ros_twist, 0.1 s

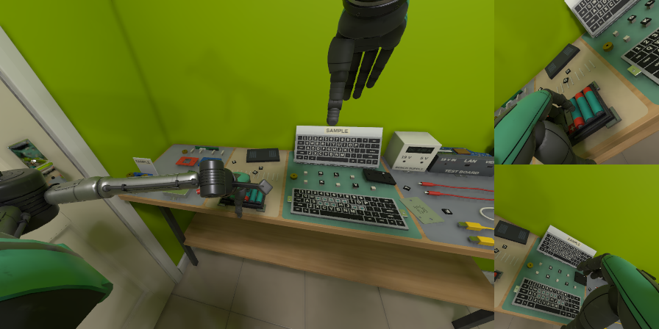R 493 50 339, 0 0 -100, 100 0 0, 96, tips 15 -12 123, 21 106 124, 4 106 125, -13 107 122, -28 104 102. L 473 250 30, 4 1 -100, -98 -21 -5, 55, tips 15 0 124, 15 -97 125, 6 -43 74, -10 -40 66, -21 -39 60. Base. Camera 164 41 449, 69 41 -60, 45 -89 -9

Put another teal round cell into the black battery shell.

right_twist: {linear: {x: 0.000, y: 0.000, z: 0.000}, angular: {x: 0.00, y: 0.00, z: 0.00}}
right_gripper: {position: 0.096}
right_thumb: {thumb_x: 0.000, thumb_y: 0.000, thumb_z: 0.000}
right_index: {index_x: 0.000, index_y: 0.000, index_z: 0.000}
right_middle: {middle_x: 0.000, middle_y: 0.000, middle_z: 0.000}
right_ring: {ring_x: 0.000, ring_y: 0.000, ring_z: 0.000}
right_little: {little_x: 0.000, little_y: 0.000, little_z: 0.000}
left_twist: {linear: {x: 0.001, y: 0.006, z: 0.049}, angular: {x: -0.03, y: 0.01, z: -0.06}}
left_gripper: {position: 0.053}
left_thumb: {thumb_x: 0.000, thumb_y: 0.000, thumb_z: 0.000}
left_index: {index_x: 0.000, index_y: 0.000, index_z: 0.000}
left_middle: {middle_x: 0.000, middle_y: 0.000, middle_z: 0.000}
left_ring: {ring_x: 0.000, ring_y: 0.000, ring_z: 0.000}
left_little: {little_x: 0.000, little_y: 0.000, little_z: 0.000}
cmd_vel: {linear: {x: 0.000, y: 0.000}, angular: {z: 0.00}}
